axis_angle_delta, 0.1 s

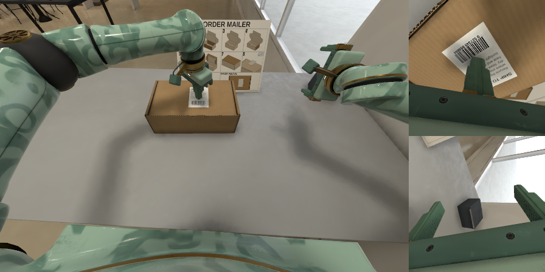R 599 -324 230, 91 -13 -39, 39 -6 92, 110. L 585 47 134, 13 -7 -99, 71 70 4, 0. Base. Head 3 56. Camera 174 4 474, 56 3 -83, 5 -100 0

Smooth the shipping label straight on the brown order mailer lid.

right position: 0.0 0.0 0.0
left position: -1.4 -0.1 -0.1; rotation: -0.15 0.97 -0.19 0.2; gripper: 0.3
base: 0.0 0.0 0.0
